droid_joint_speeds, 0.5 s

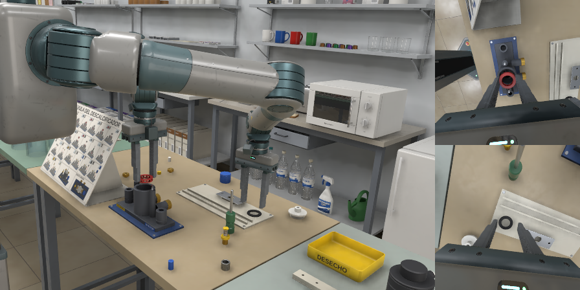R joints 84 35 -113 87 -94 64 42, 640 -232 53, -1 0 -100, -22 98 0, 58. L joints 89 7 -110 126 -103 75 32, 362 -34 141, 0 0 -100, 100 1 0, 45. Torso joints 861. Base. Camera -276 -1027 590, 66 70 -28, 74 -67 5

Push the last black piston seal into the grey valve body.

[-0.05, -0.02, -0.01, -0.07, -0.03, -0.05, -0.03, 0.55, -0.06, 0.00, -0.05, -0.03, -0.08, -0.02, 0.00, 0.71, 0.000, 0.000, 0.000, 0.000]
